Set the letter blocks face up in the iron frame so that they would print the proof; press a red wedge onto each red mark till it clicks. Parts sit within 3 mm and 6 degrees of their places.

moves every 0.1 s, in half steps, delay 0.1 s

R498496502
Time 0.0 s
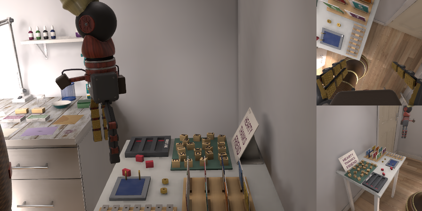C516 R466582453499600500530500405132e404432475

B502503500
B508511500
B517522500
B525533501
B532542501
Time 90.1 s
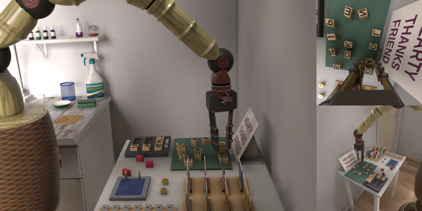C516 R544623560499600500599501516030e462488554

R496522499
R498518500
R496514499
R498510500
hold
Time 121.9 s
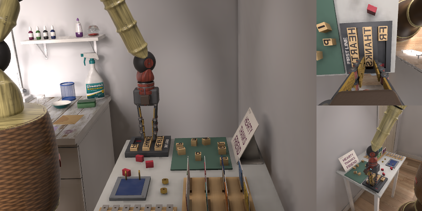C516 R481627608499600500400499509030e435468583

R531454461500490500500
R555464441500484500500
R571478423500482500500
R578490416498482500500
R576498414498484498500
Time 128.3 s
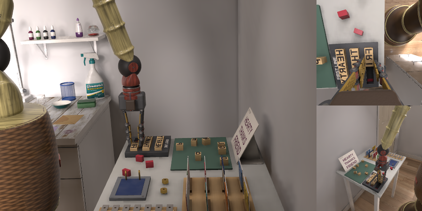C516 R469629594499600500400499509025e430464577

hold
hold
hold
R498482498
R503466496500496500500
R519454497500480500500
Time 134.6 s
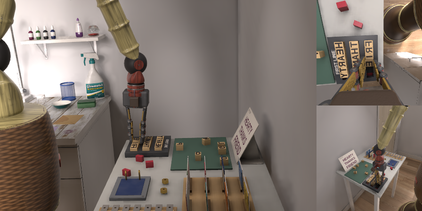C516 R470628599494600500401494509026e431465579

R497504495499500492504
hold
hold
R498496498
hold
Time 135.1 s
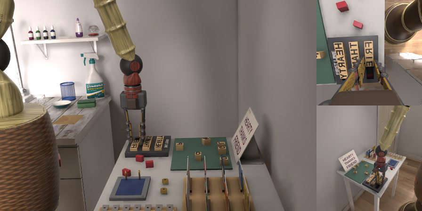C516 R469629599498600500400498509030e430465579

hold
R498482498
R503466496
R521452498500494498500
R545454496500488500500
R578466496500482500500
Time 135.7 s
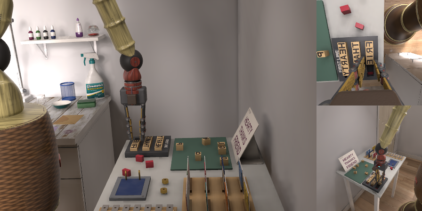C516 R471624599499600500400499507030e428461578

R602480496500480500500
R613490496500478500500
R613494496500478500500
R611496494500478498500
R611496494501478496500
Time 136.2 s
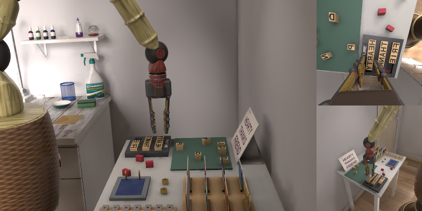C516 R495619598498600500401498490030e437466575

R611496494501478496500
R611498496500478498500
R606502497498480498500
R598508495501480496500
R572516497501484496500
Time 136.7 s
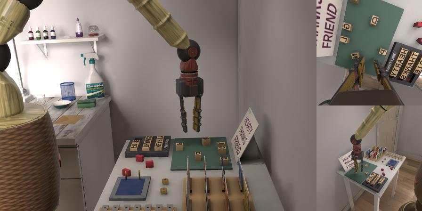C516 R523619597498600499404498472030e451478575

R545520496500490498500
R519514497500494498500
hold
R498496500
hold
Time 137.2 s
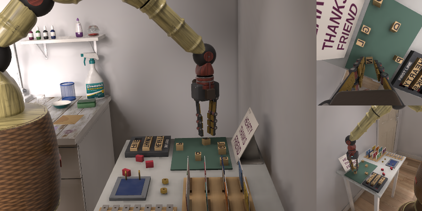C516 R535623597499600500407499463030e457486574

hold
hold
R498508498
R498516498500502500500
R496522497
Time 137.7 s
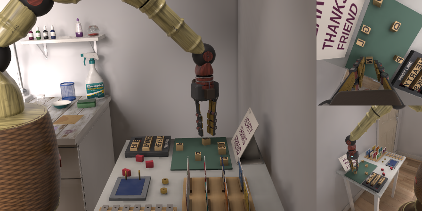C516 R535624597500600500407499463030e457487574

R500516500
R498512500
R498508498
R498504498
hold
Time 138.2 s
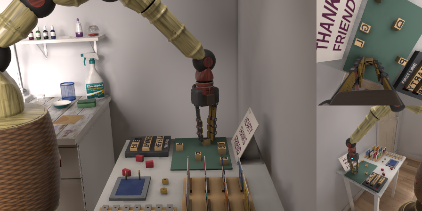C516 R535629597499600500407499464030e459490575

Re511502506
R496496497500500500494
hold
hold
hold
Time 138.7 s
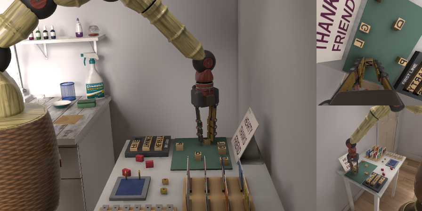C516 R534629597499600499407499464030e459489575

hold
hold
hold
R500488498
R498476498
R498462500
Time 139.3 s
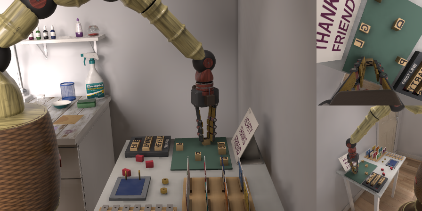C516 R535629597499600499407499464025e459489575

R494456499
R473456501500506500500
R449460503500512500500
R417472507500518502500
R401482511499520504500
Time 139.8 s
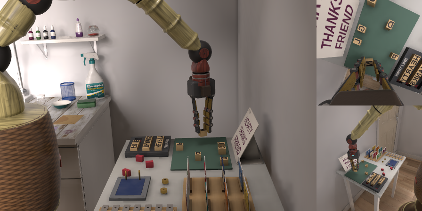C516 R530620597500600500405500467025e454480575

R388492512501520506500
R390494513501522504500
R388498510501522506500
R387498508499522506500
R389498508499522506500
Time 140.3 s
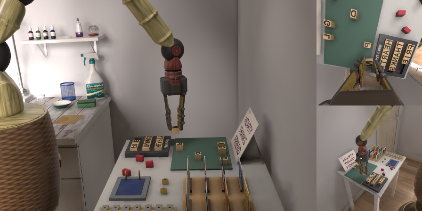C516 R503618601497600500401497485025e442468577

R390498511499522506500
R392504511501520506500
R401508509501520506500
R426516505499516506500
R455518504499510504500
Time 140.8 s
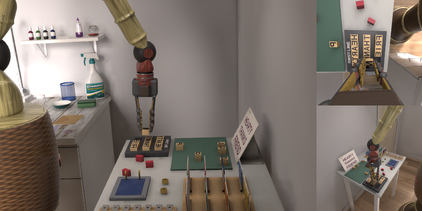C516 R476619604493600500400493504025e430461579

R478514500500504502500
hold
hold
hold
hold
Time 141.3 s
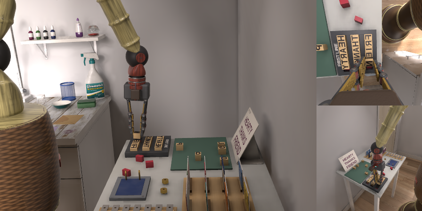C516 R470622604492600500401492508025e430462581

R498508500
R498520500
R498526498
R499522496
R497514495501502496500
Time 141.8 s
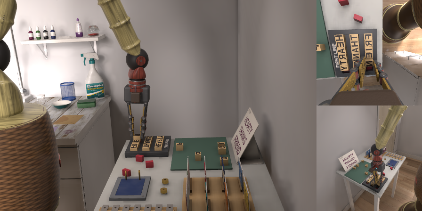C516 R470625605492600500401492508025e431464582

R495510493501500492500
R495506495500500490500
R495502495500500490504
hold
hold
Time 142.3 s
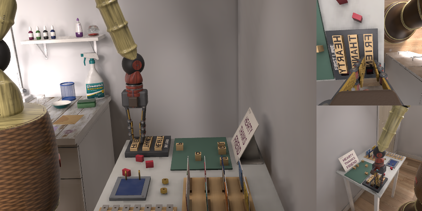C516 R470629604498600500400498509025e431465582

hold
hold
hold
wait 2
R498482498
R503466494500496500500
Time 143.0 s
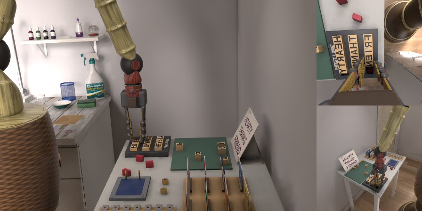C516 R470629604499600500400499509030e431465582

R519454485500480500500
R538454468500462500500
R564464449500444500500
R583478436500432500500
R592490429500426500500
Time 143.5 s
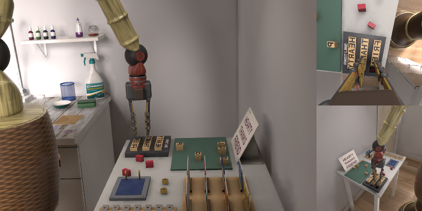C516 R476620598499600500401499485030e429460576

R596496428500426498500
R594496428498426498500
R592496427498426498500
R592496427498426498500
R592500427500426498500
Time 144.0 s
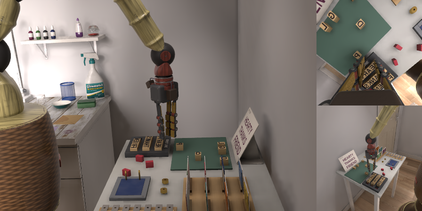C516 R500619581498600500430499429030e440465566

R590502429500428498500
R583510436498432498500
R562516450498446498500
R538522470498462498500
R517514487498480498500
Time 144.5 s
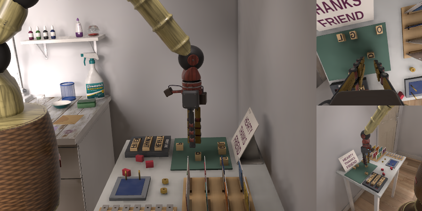C516 R522621564498600500481500402030e452474557

hold
hold
R498496502500500498500
hold
hold
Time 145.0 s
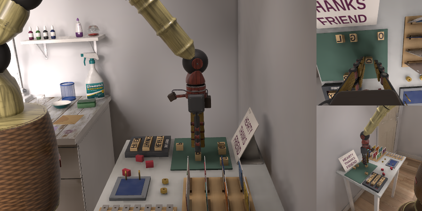C516 R524623563499600500490499401030e453477556

R498496500
hold
hold
R496494501
hold
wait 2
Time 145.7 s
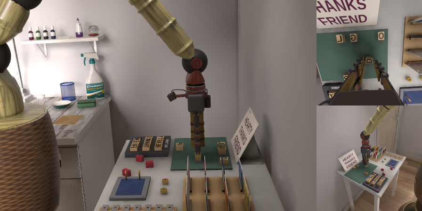C516 R524623563500600500490500401030e453476556

R498508500
R498518500
R498524502
R500518500
R498514500
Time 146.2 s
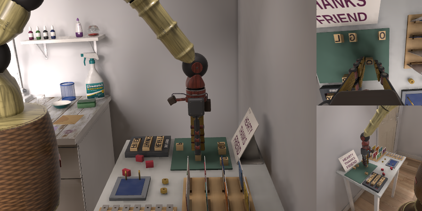C516 R524627563499600500490500401030e454478556

R496508499500500500494
hold
R498498500
hold
R498496500
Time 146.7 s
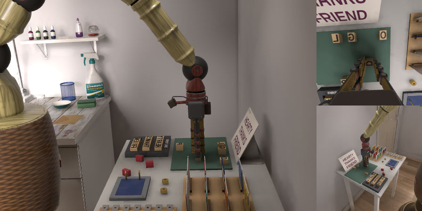C516 R524629563499600500490500401026e455480557

R498488500
R498478500
R498464500
R496456501500498500500
R483454513500484500500
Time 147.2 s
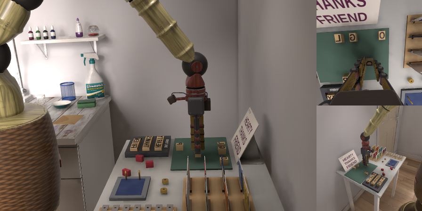C516 R524625563499600500490500401026e454478556

R466460528500468500500
R441472548498450500500
R426482562498440498500
R416490570498436498500
R416494570500434498500
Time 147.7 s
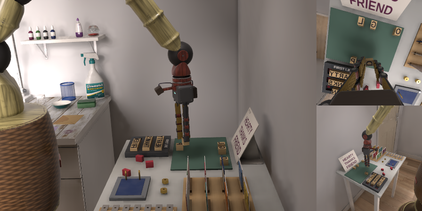C516 R512618573501600499526499404026e446469561

R417496568498434498500
R417498568498434498500
R417498568498436498500
R417498568498436498500
R417498566498436498500
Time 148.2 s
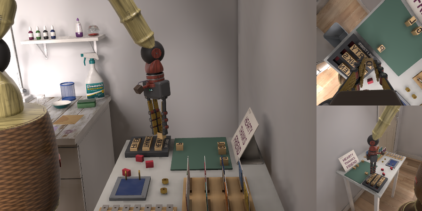C516 R491617591504600498574496433026e434462571

R417498566498436498500
R422502563498438500500
R429508558496442499500
R447516543498454500500
R467518527500468500500
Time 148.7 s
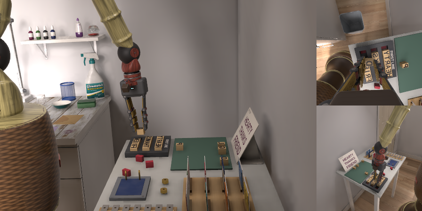C516 R472619607507600498598492481026e424458581

R484512509
R494504501
R498496498502500500500
Re514500511
R500496498
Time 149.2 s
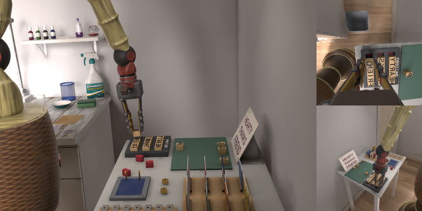C516 R469621610507600499599493491026e423460584

hold
hold
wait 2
R499498496
hold
R499498496
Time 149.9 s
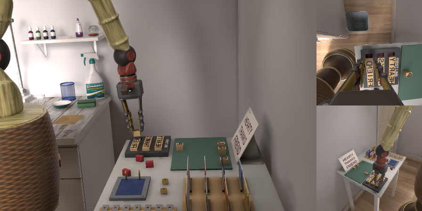C516 R469622610507600499599493491026e424459584

hold
hold
R498508498
R498520498
R498526498
R502520498500500500500
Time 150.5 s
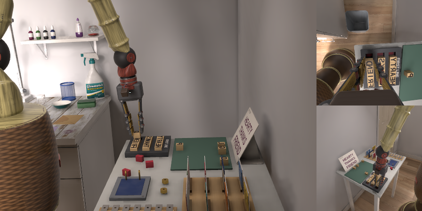C516 R469624609507600499599493491026e425461585

R501514494499500504500
R499512492501500508500
R501506492501500508500
R501504494501500508504
hold
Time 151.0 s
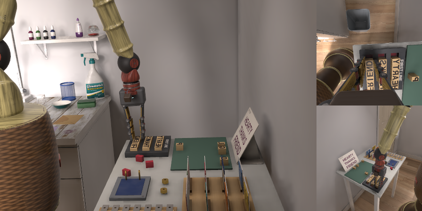C516 R470628609503600499600497491026e429464586

R498498498
hold
hold
hold
hold
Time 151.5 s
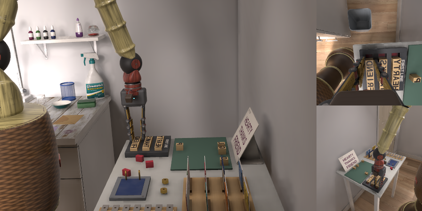C516 R470629609500600499600499491030e430465586

hold
R498480498
R499466494
R502454478502508500500
R504456454500516500500
R508464424500522500500
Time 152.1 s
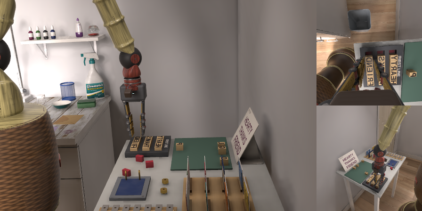C516 R470623606500600500599500488030e428461583

R509478402500526500500
R508490390500528502500
R510496390500528502500
R509504396498528500500
R509510404498526500500
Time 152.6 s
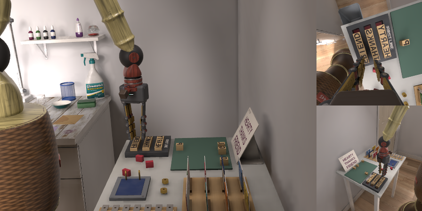C516 R472619582500600500594501466030e427456569

R505518428498520500500
R502522454498514500500
R500516480498508500500
hold
hold
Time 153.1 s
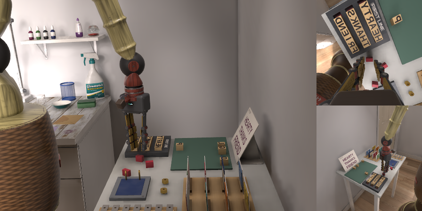C516 R473623569499600500588500453030e432459561

hold
R498498498
R498498498
hold
R498498500
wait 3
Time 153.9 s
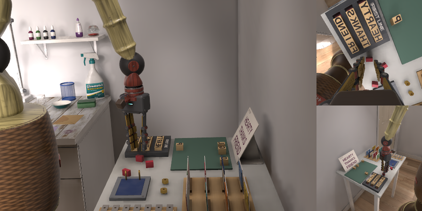C516 R473623569500600499588500453030e432459561

R500506500
R502518500
R500526500
R500526500
R498520498
R498514498
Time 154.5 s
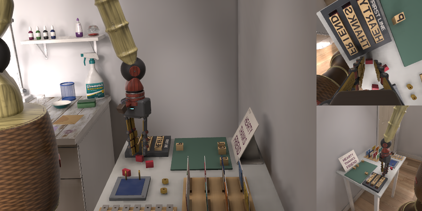C516 R474628569499600499588500453030e435462562

hold
R498500500
hold
R498498500500500500494
hold
hold
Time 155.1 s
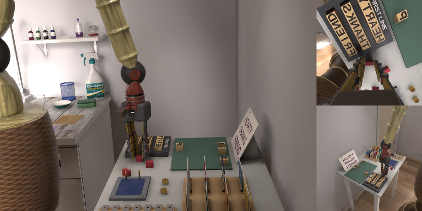C516 R474631569499600499588500453030e436464562

R500496498
hold
hold
R498492498
R498482500
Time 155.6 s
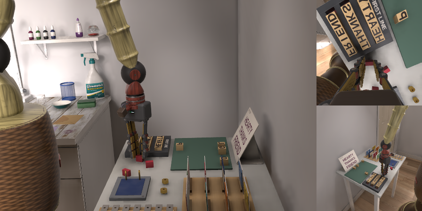C516 R474630569499600499588500453026e436464562

R498466500
R496452499
R501448508500496500500
R510452526500490500500
R521466551500484500500
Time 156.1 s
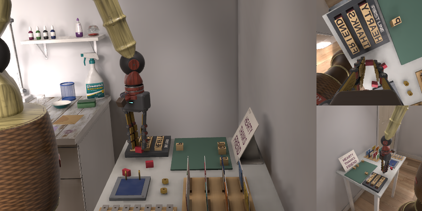C516 R474621570500600499589500455026e431458561

R531478575500480498500
R535490588501478496500
R536492592499478496500
R534496592499478494500
R534498592501476494500
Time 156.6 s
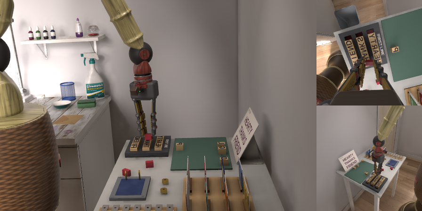C516 R483617590502600498596497471026e430458571

R535502588501478494500
R534504583501478494500
R527510566501482496500
R517516544500486498500
R508514522502492498500
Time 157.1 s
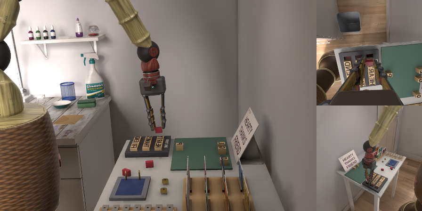C516 R491620610506600498599493489026e433464583

R503508507
R500498500
hold
hold
R500506498
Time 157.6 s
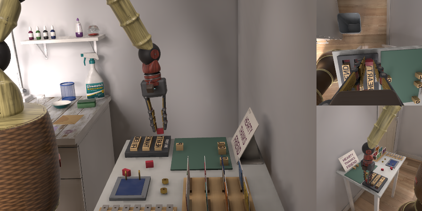C516 R492621612507600499599493491026e434466585

R500516498
R499516494
R497510491
R497506493
R497508495
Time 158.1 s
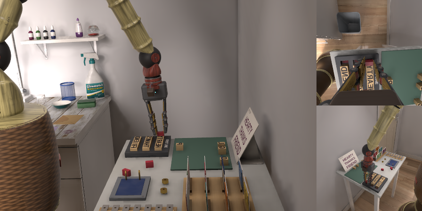C516 R492625612507600499599493491026e436468585

R500508500500500502500
R502506500
R502508500501500506500
R502506498501500506500
R501502496501500508500
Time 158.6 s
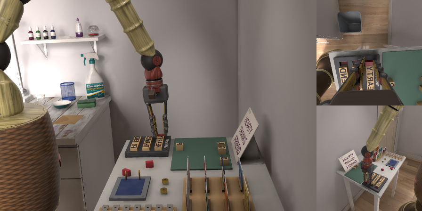C516 R492628612504600499600496491026e438470586

R501498496501500506504
R500498498501500504500
hold
R498496498
hold
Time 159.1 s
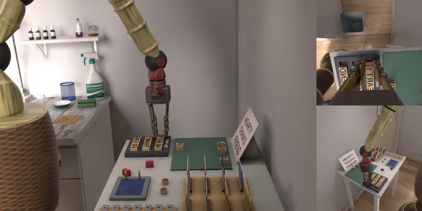C516 R492628612500600500600500491026e440472586

hold
hold
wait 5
R498480498
R500466498500500500479
R503468505
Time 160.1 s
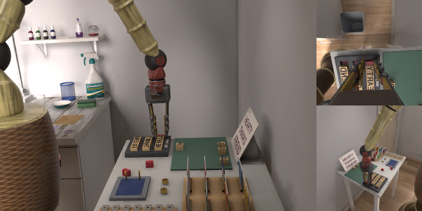C516 R492626612500600500600500491030e439471585

R504488513500500502470
R505502519
R507506518
R503508509
R500506500
